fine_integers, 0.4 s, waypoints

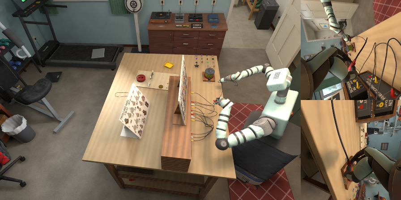R 588 -256 70, 37 -45 -81, 77 64 0, 3, tips 15 28 90, 16 48 91, 5 38 52. L 494 161 217, 71 0 -71, 0 100 0, 2, tips 16 -28 90, 16 -48 92, 5 -38 53. Base. Camera 249 1225 1413, 44 -48 -76, -78 -62 -6
58752,-25604,7033,10882,23130,-3504,301,1519,2751,9009,1580,4812,9136,530,3812,5235,49422,16067,21738,25,23566,24,226,1578,-2830,9050,1563,-4823,9160,508,-3808,5255,0,0,0

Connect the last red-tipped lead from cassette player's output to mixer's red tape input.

56263,-23005,11627,7852,23745,-2667,0,1494,3460,8699,1579,4216,8837,533,3734,5293,49399,16070,21711,31,23593,30,0,1569,-3228,8847,1563,-4423,8860,508,-3762,5272,5,27,0
